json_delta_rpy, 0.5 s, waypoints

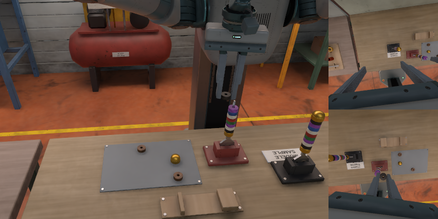R 488 -190 976, 0 -1 -100, -25 -97 1, 24. L 533 112 1103, 0 0 -100, 0 -100 0, 128. Camera 1049 -417 1333, -81 10 -57, 13 99 0

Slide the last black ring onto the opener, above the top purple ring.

{"right": {"position": {"x": 0.3, "y": 25.1, "z": -1.2}, "rotation": {"roll": 0.3, "pitch": -0.2, "yaw": 0.0}, "grip": 0.16}, "left": {"position": {"x": 0.0, "y": -0.1, "z": -0.2}, "rotation": {"roll": -0.1, "pitch": 0.0, "yaw": 0.0}}}
